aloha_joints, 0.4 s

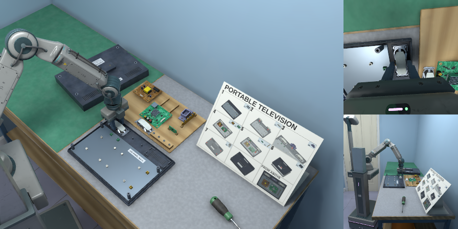R joints 61 46 -40 104 41 45 -138, 56 -511 37, 0 0 -100, 26 -96 0, 35. Torso joints 545. Base. Camera -960 -157 1286, 56 -35 -75, -53 -85 -1
[1.070, 0.806, -0.699, 1.812, 0.717, 0.792, -2.411, 0.32, 0.545, 0.000, 0.000, 0.000]

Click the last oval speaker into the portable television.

[1.064, 0.774, -0.731, 1.768, 0.667, 0.862, -2.373, 0.32, 0.545, 0.000, 0.000, 0.000]
